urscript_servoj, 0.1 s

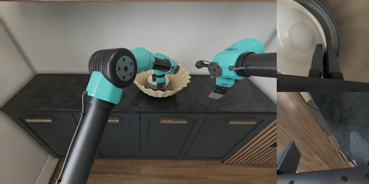R joints -15 6 118 -37 46 137, 530 -272 257, 34 -4 -94, 92 -21 34, 94. L joints -28 52 77 -20 49 139, 722 -51 86, 16 -13 -98, -97 -18 -14, 6. Camera 53 10 613, 74 9 -67, 12 -99 0
servoj([-0.2558, 0.1127, 2.0605, -0.6428, 0.8082, 2.3930]) # right
rq_move(1) # right
servoj([-0.4811, 0.9152, 1.3505, -0.3568, 0.8589, 2.4230]) # left
rq_move(239) # left

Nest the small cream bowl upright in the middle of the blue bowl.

servoj([-0.4812, 0.9151, 1.3514, -0.3582, 0.8575, 2.4241]) # left
rq_move(198) # left
